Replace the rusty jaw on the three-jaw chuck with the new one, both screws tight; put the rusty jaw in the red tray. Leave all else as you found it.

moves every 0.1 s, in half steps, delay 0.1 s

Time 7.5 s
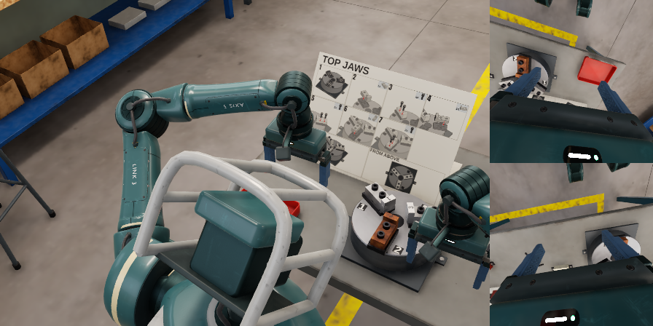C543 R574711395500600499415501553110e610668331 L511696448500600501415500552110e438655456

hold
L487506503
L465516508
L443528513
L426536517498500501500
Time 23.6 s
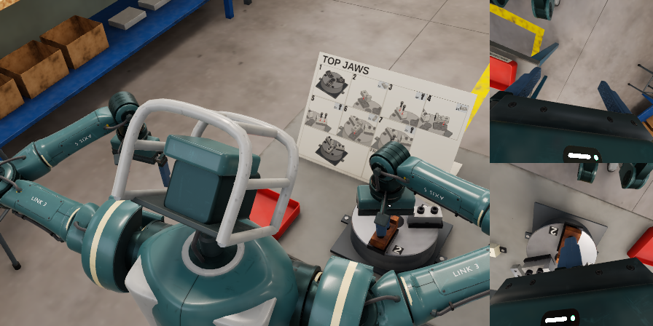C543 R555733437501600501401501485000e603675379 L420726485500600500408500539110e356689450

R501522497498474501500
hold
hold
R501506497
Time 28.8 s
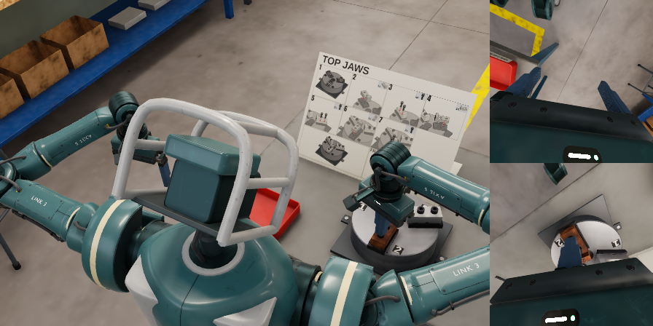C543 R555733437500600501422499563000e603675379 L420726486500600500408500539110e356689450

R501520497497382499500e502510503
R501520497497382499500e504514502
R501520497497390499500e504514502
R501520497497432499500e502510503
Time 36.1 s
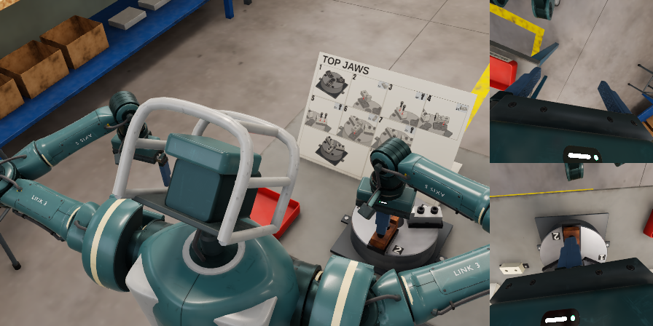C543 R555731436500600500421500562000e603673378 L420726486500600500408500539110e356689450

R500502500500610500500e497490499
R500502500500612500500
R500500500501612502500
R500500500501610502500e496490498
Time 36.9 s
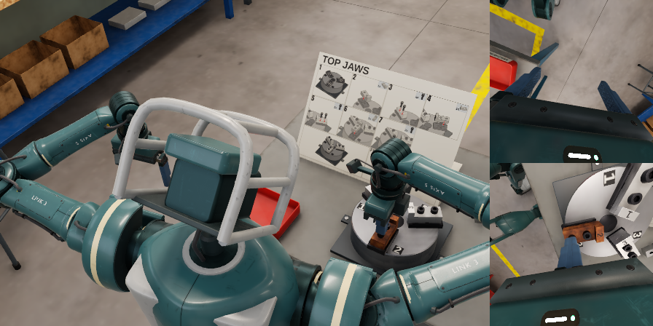C543 R555732436500600500572500570000e601669378 L420726486500600500408500539110e356689450

R500498500501612502500
R500500500500612500500e496488500
R500502500500612500500
R500502500500612500500e495484499
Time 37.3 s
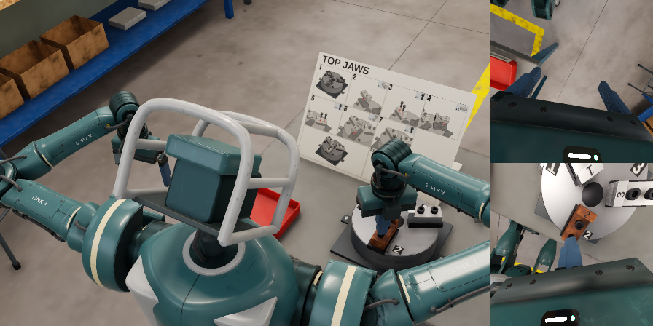C543 R555732436500600500600500492000e601667377 L420726486500600500408500539110e356689450

R500500500500612500500
R500500500500610500500
R500502500501610502500e495486499
R500502500501610502500
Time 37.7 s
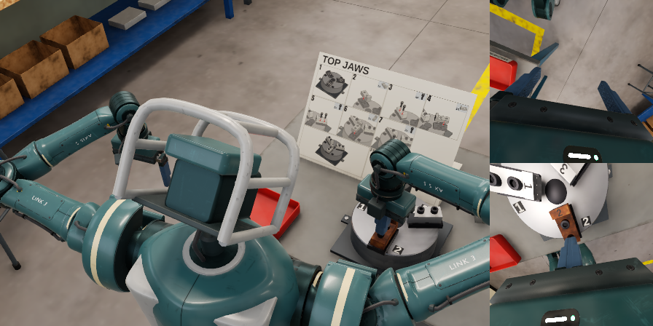C543 R555732436500600500559500419000e600664377 L420726486500600500408500539110e356689450

R500500500500612500500
R500500500498612501500e491482501
R501502502500602500500
R500514500500548500500
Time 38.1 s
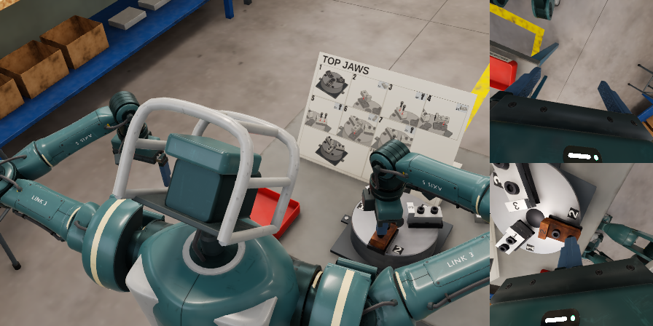C543 R555732436500600500478500402000e598660377 L420726486500600500408500539110e356689450

R500524500500486500500e510522505
R502522499500434500500e515534505
R502522499498400501500
R502522499497386499500
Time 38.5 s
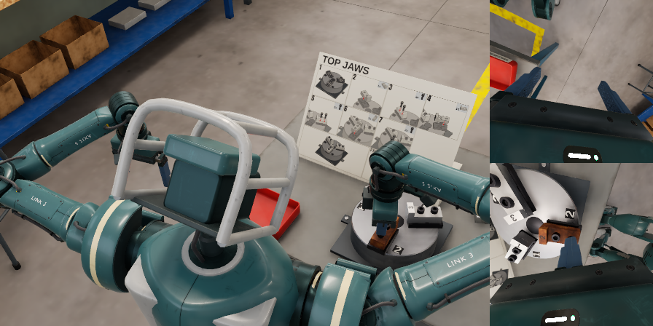C543 R555733436501600501498501400000e600664377 L420726485500600500408500539110e356689450

R500522500497382499500
R499522498497382499500e507518503
R499522498500380500500e502514503
R499522498500382500500e504516502
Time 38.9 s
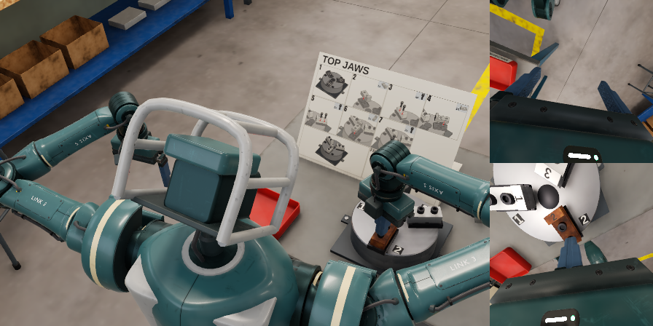C543 R555733436501600501576500434000e601667378 L420726485500600500408500539110e356689450

R499522498497382499500e507516503
R499522498497382499500e506520506
R499522498498382501500e507520503
R499522498498380501500e505518501
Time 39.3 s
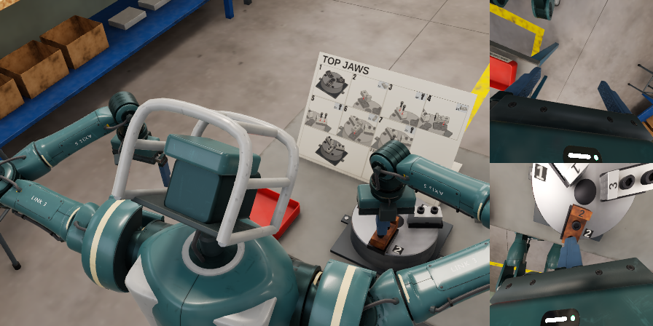C543 R555733437501600501599499517000e602669378 L420726485500600500408500539110e356689450

R498522497498382501500e504516502
R498522497498384501500e504516502
R498522497498382501500e505518504
R498522497497382499500e505518504
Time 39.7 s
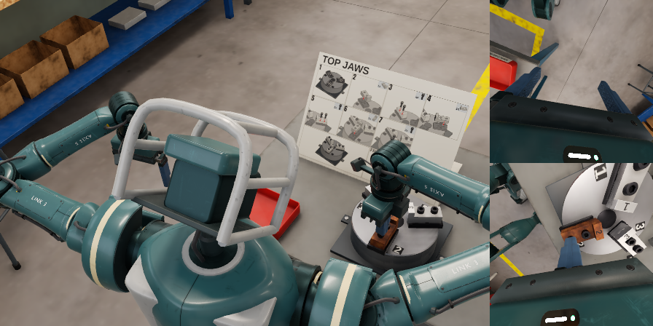C543 R555732437500600501550499587000e602671378 L420726485500600500408500539110e356689450

R498522497497382499500e503516505
R500522496496384500500e505518504
R500522496496382500500e505516504
R500522496497382499500e504514502
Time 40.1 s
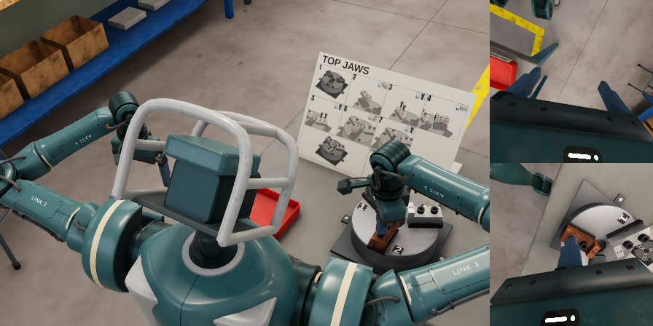C543 R555732437500600501465500594000e603673379 L420726486500600500408500539110e356689450

R500522496497380499500e504514502
R500522496497382499500e504516502
R500522496497382499500e502514503
R502522496497382499500e500514504
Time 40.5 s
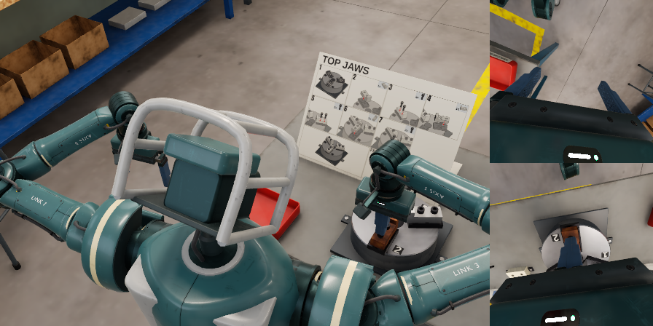C543 R555732437501600501405500532000e603675379 L420726486500600500408500539110e356689450

R502522496497392499500e502516503
R502522496497432499500e502514503
R501522497497474499500e502510503
Re501504502
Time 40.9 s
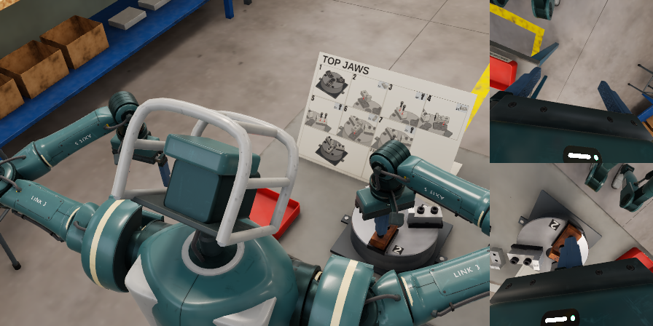C543 R555732437501600501404501471000e603676379 L420726485500600500408500539110e356689450

hold
hold
R502506496
R501492497497506502500
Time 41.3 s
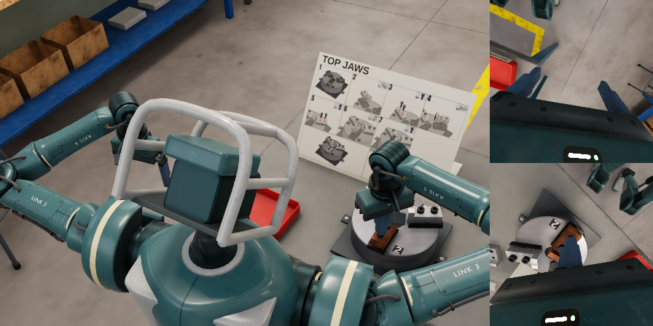C543 R555732437501600501405501470000e603676379 L420726486500600500408500539110e356689450

R503490501498548501500
R503492505500594500500
R505498509500612500500e498490501
R508500509501616502500e496484498
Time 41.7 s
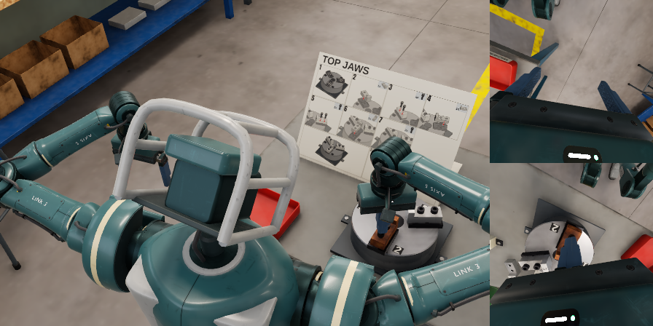C543 R556731437500600499402500517000e603674379 L420726486500600500408500539110e356689450

R507500508501616502500
R504500507500616500500
R505502509500618500500
R505502509500616500500e497490502
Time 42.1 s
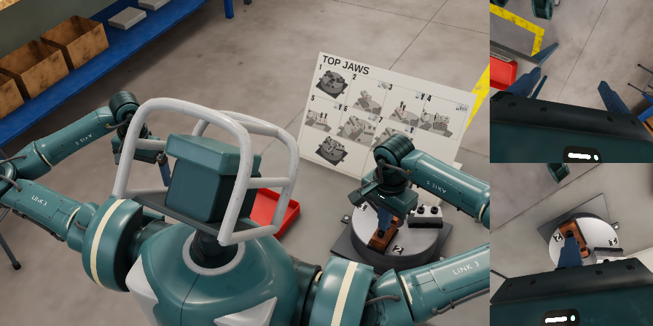C543 R557731439500600500452500588000e602673380 L420726486500600500408500539110e356689450

R504500507500618500500e496484500
R504500507500616500500e496486500
R505500509501616502500e497490499
R507500508501616502500e497490499
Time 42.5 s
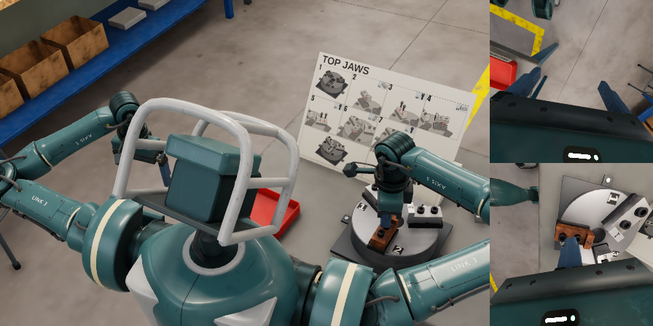C543 R558731441500600500539500592000e601670380 L420726486500600500408500539110e356689450

R507502508500616500500e497490502
R505504509500616500500e495490503
R503504505500618500500e497490499
R501502502500616500500
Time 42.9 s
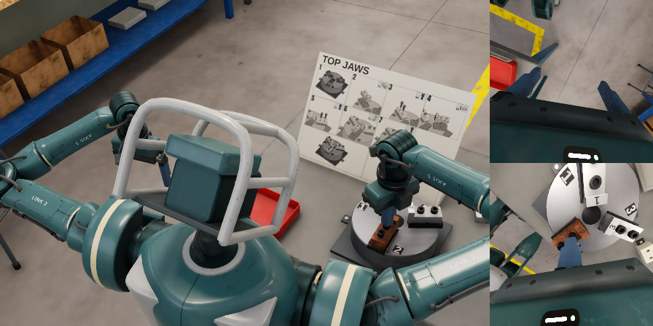C543 R560731442500600500596500527000e600667380 L420726486500600500408500539110e356689450

R500504500500616500500
R501504502501618502500e495486499
R500504500501616502500
R500502500500618500500
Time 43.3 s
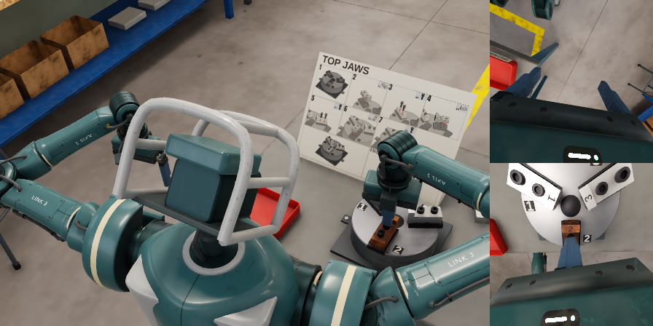C543 R560732443500600501581501441000e600665380 L420726486500600500408500539110e356689450

R500504500500616500500e492484502
R500504500500616500500
R500504500500616500500e503504501
R500506500500608500500
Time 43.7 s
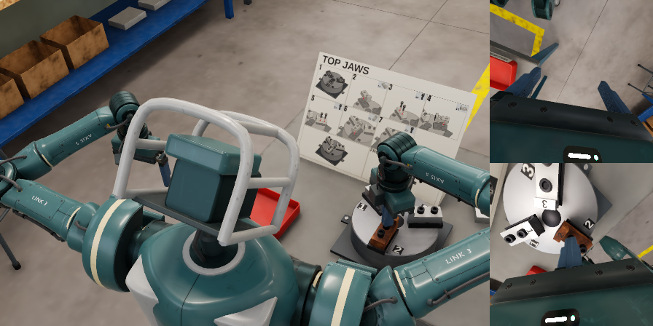C543 R560733442501600500505500400000e599663380 L420726486500600500408500539110e356689450

R500516500500552500500
R500522500500488500500
R500522500498436501500
R501522497498400501500
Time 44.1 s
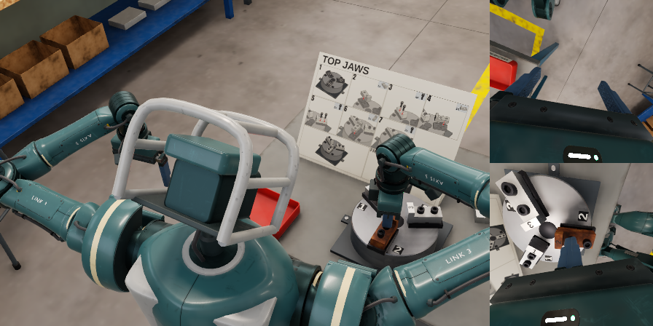C543 R560734443501600501483501401000e599665381 L420726485500600500408500539110e356689450

R501522497497386499500e505516501
R501522497497382499500e503512505
R501522497497382499500e505516504
R501522497497384499500e507518503
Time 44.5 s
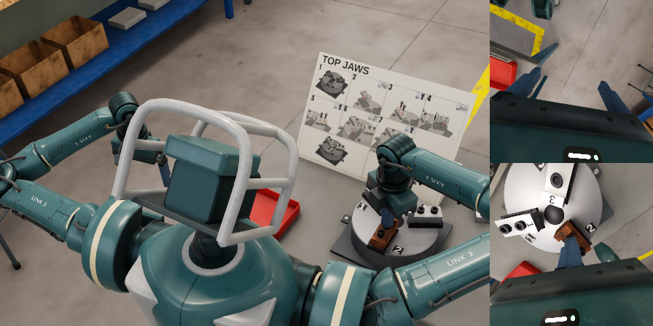C543 R560734443500600501563501422000e600667381 L420726485500600500408500539110e356689450

R501522497497384499500e505518504
R499522498498382501500e505518501
R499522498498382501500e505518501
R501522497500384500500e505518501
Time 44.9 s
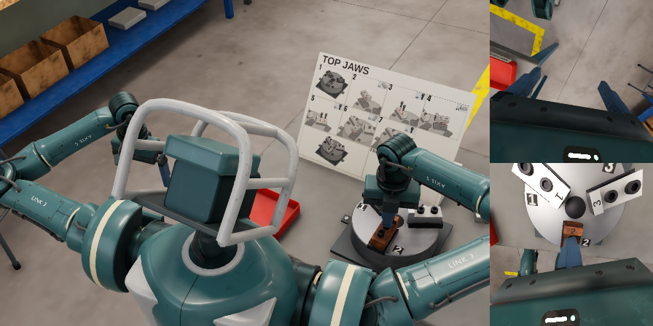C543 R560734443500600501600500499000e601669381 L420726485500600500408500539110e356689450

R501522497500384500500e505518501
R501522497497384499500e505516504
R501522497497382499500e503516505
R500522496498384501500e503514501
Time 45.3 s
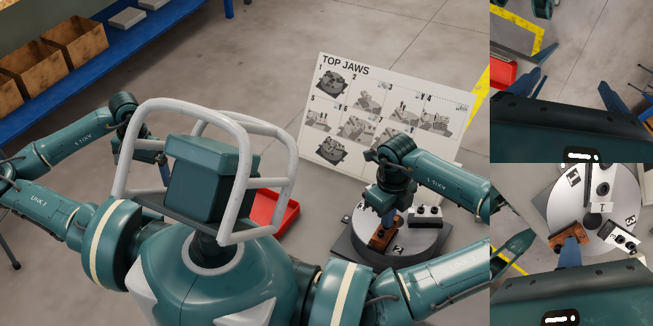C543 R560734443500600501565499576000e602671381 L420726485500600500408500539110e356689450

R500522496498384501500
R500522496497384499500
R500522496497382499500
R500522496497382499500e502512503
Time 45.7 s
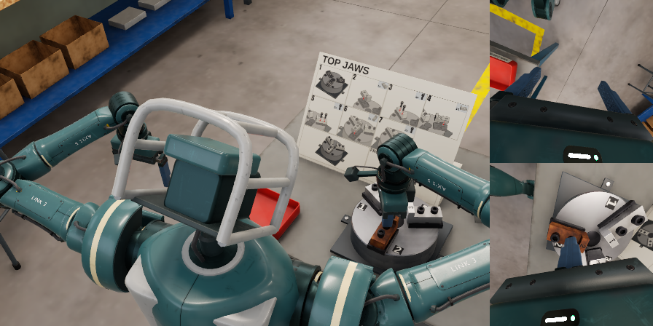C543 R560734443500600501483499599000e602674381 L420726485500600500408500539110e356689450

R500522496497384499500e500510504
R500522496497382499500e502512503
R501522497496382500500e503514505
R501522497497382499500e501514506
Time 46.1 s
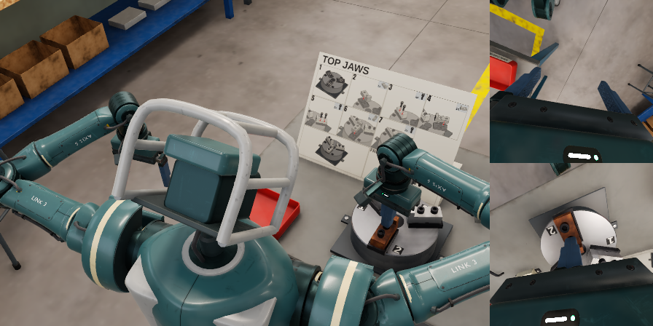C543 R560734443500600501413500550000e603675381 L420726486500600500408500539110e356689450

R501522497497384499500e502514503
R501522497497392499500e502514503
R501522497497430499500
R501524497498476501500
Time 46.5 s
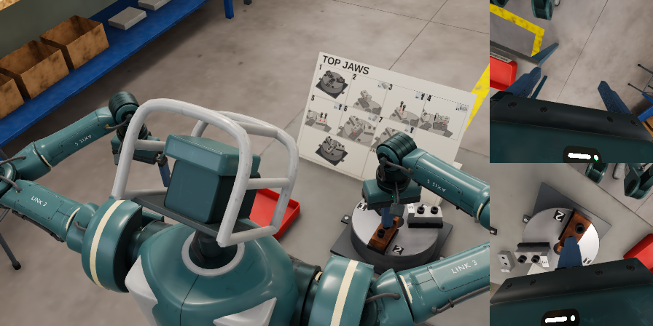C543 R560734443501600500404501472000e603676382 L420726485500600500408500539110e356689450

R501524497498494501500
hold
R501520497
R501506497
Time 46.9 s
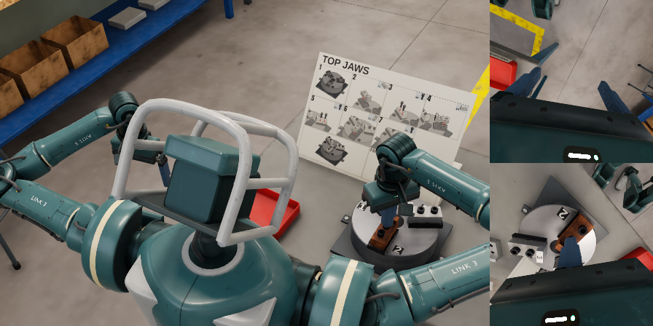C543 R560734443501600501405501468000e603676382 L420726485500600500408500539110e356689450

R501492497498508501500
R501490497498548501500
R499494498500594500500e500488496
R500500500500612500500
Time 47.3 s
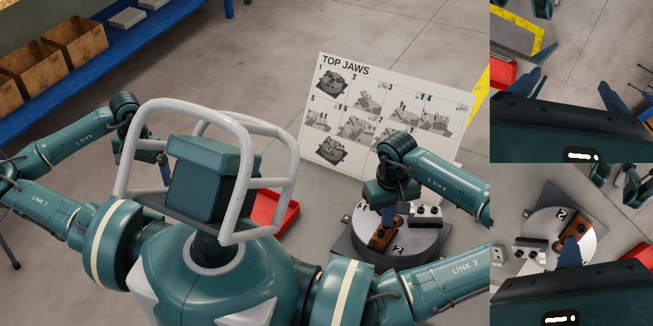C543 R560732442500600499400500493000e602675381 L420726486500600500408500539110e356689450

R500500500500618500500
R500502500501616502500e498490497
R500502500501616502500
R500500500500616500500
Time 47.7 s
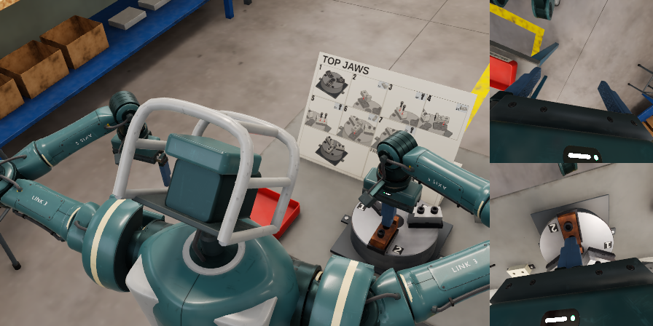C543 R560732442500600500432500573000e602673381 L420726486500600500408500539110e356689450

R500500500500618500500e497490499
R500500500500618500500
R500500500501616502500
R501502502501616502500e496488498
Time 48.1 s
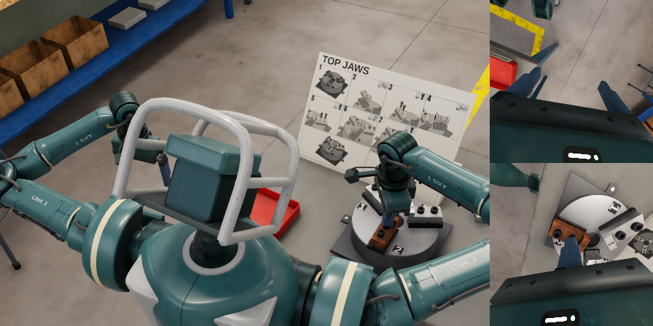C543 R560732442500600500515500599000e602672381 L420726486500600500408500539110e356689450

R500502500500618500500
R498500501500618500500
R500500500501616502500e496488498
R500500500501616502500
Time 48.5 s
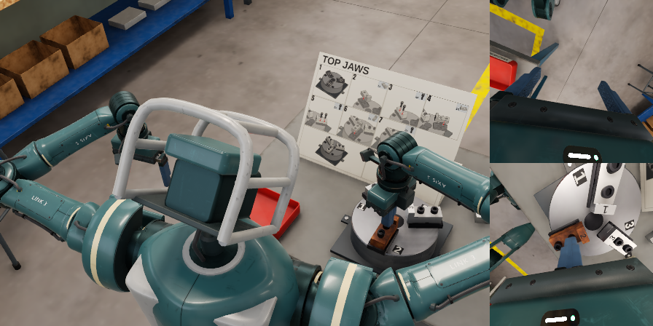C543 R559733442500600500587500549000e601669380 L420726486500600500408500539110e356689450

R500502500500616500500
R500502500500618500500e494486501
R500500500500618500500
R500500500500618500500
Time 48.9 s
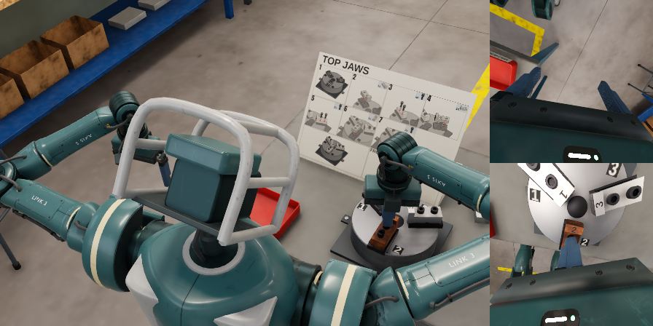C543 R560733442500600500593500463000e600666380 L420726486500600500408500539110e356689450

R500502500501616502500e495486499
R500500500501618502500
R500500500500616500500
R501502502500618500500
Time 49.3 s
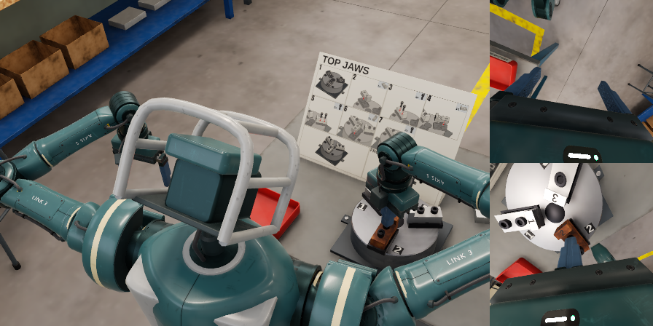C543 R560733442500600500529500404000e599663380 L420726486500600500408500539110e356689450

R500504500501608502500e501504502
R500514500501554502500
R502524499498488501500
R500522500497434499500
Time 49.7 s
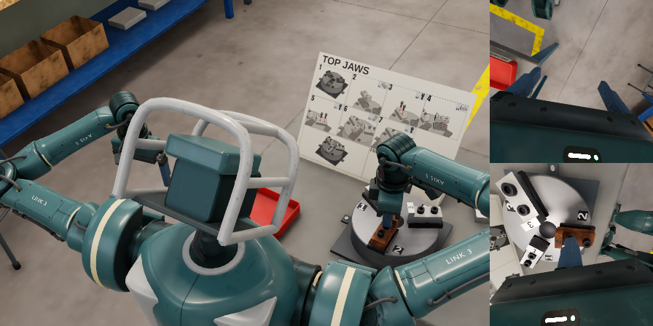C543 R560734443500600501474501403000e599664381 L420726486500600500408500539110e356689450

R502522499497398499500
R500522500498386501500e505518501
R500522500500384500500e504514502
R499522498499382498500
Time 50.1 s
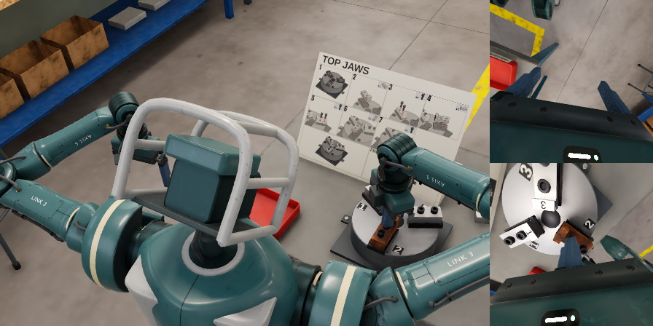C543 R560734443500600501546501411000e600667380 L420726485500600500408500539110e356689450

R499522498499384498500
R499522498497382499500
R499522498498382501500e504514502
R499522498498380501500
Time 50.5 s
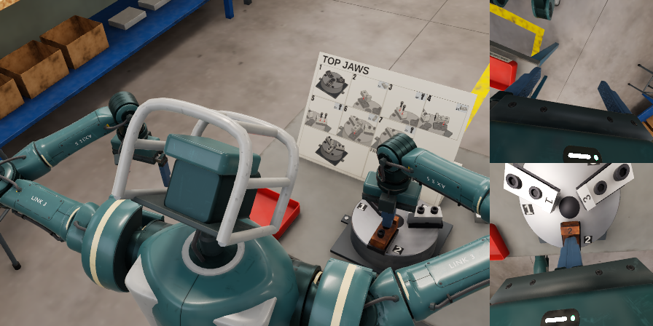C543 R560733443501600501598500479000e601669381 L420726485500600500408500539110e356689450

R498522497498384501500
R498522497497384499500
R498522497497382499500e504514502
R500522496498382501500e503512501
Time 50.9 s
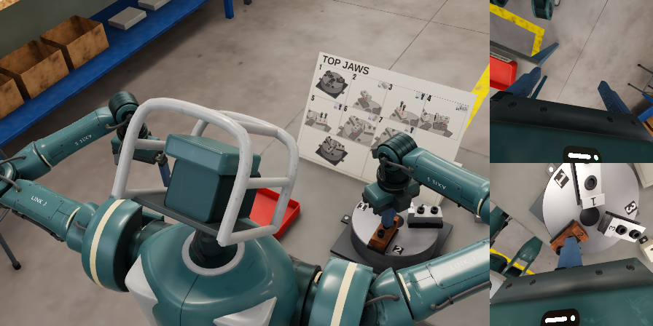C543 R560733443501600501579499561000e602671381 L420726485500600500408500539110e356689450

R500522496497382502500e504516502
R500522496497382499500e504514502
R500522496497382499500e504514502
R500522496496384500500e504514502
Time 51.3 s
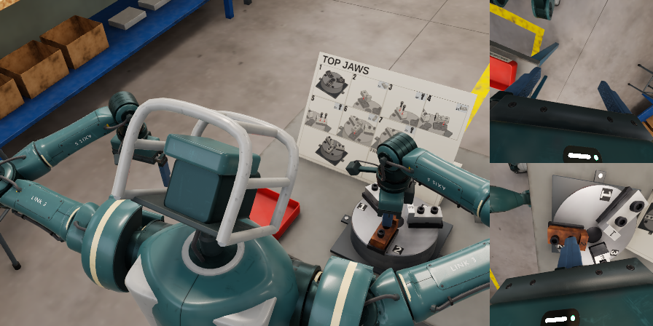C543 R560733443500600501503499600000e602673381 L420726486500600500408500539110e356689450

R500522496496384500500e501514506
R500522496497382499500e504516502
R501522495497382499500e504514500
R501522495497382499500e503512501
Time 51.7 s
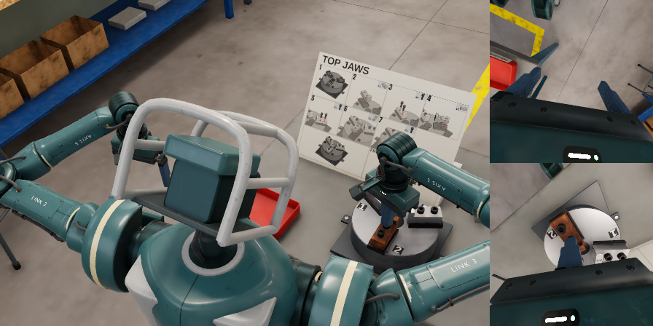C543 R559733443500600501425499566000e602675381 L420726485500600500408500539110e356689450

R502522496497382499500
R502522496497382499500
R501522497497390499500
R501522497497432499500
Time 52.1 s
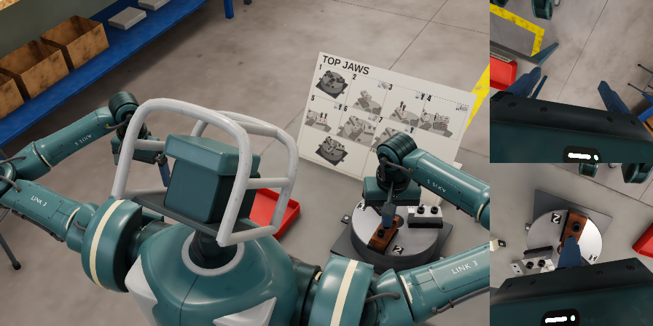C543 R559733443500600501401500485000e603677382 L420726485500600500408500539110e356689450

R501522497497476499500
hold
R501522497498498501500
R501520497
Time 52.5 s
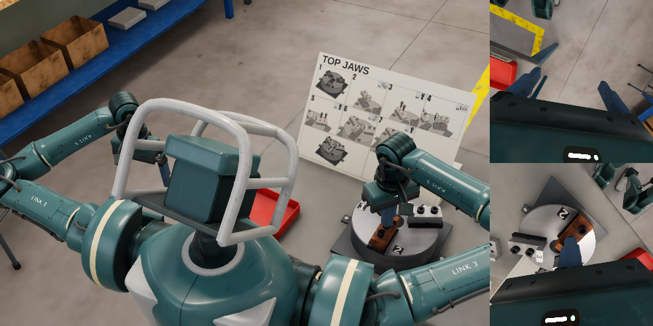C543 R559733443501600501406501466000e603677382 L420726485500600500408500539110e356689450

R501506497
R501492497498506501500e497490499
R501490497498548501500e498486497
R500494500500594500500e499490498
R500500500500614500500
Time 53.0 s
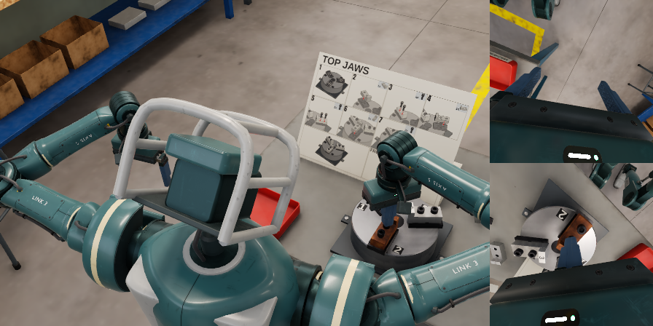C543 R560732442500600500400500491000e603675381 L420726486500600500408500539110e356689450

R500500500501616502500e498490497
R500500500501616502500
R500500500500618500500
R500502500500618500500e497490499
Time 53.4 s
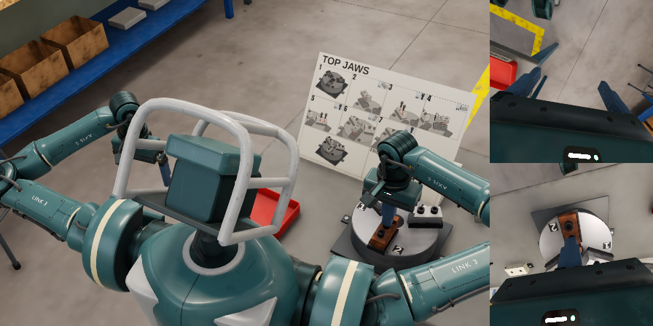C543 R560732442500600500430500572000e602674381 L420726486500600500408500539110e356689450

R500502500501618502500
R500500500501618502500e496488498
R500500500498618501500
R500500500500618500500
